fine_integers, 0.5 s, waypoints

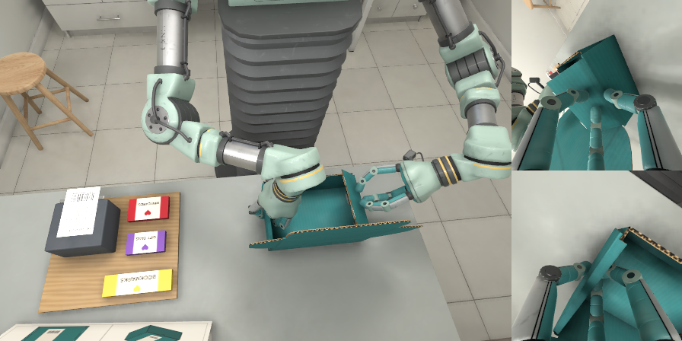R 487 -76 25, 1 -18 -98, -1 98 -18, 3, tips 0 -17 145, 3 3 142, -6 3 140. L 486 145 91, 1 -79 -61, 0 61 -79, 26, tips 0 21 146, 17 -13 146, -17 -11 146. Base. Camera 708 -139 697, -46 5 -89, 10 100 1
48732,-7635,2475,-108,31213,-2761,302,0,-1684,14450,334,339,14201,-600,345,14040,48648,14536,9128,-134,28116,-13792,2580,0,2115,14635,1688,-1253,14608,-1714,-1130,14646,0,0,0

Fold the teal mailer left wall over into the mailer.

48611,-7592,1589,-134,31291,-2770,2538,0,1186,12651,-2491,-1500,11308,1967,-1128,11786,48714,14399,6405,-150,27842,-14353,2709,0,2145,14724,1979,-957,14683,-1822,-1011,14698,44,81,1
